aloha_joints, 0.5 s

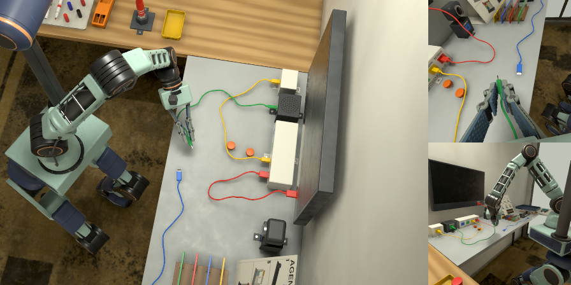R joints -44 36 34 118 115 -74 155, 325 293 98, 59 -40 -70, -57 -82 -1, 10. Torso joints 311. Base. Camera 735 -241 1721, -18 32 -93, 83 56 3
[-0.766, 0.629, 0.596, 2.054, 2.001, -1.300, 2.706, 0.08, 0.311, 0.000, 0.000, 0.000]

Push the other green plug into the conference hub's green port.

[-0.675, 0.565, 0.583, 2.076, 1.742, -1.110, 2.445, 0.00, 0.311, 0.000, 0.000, 0.000]
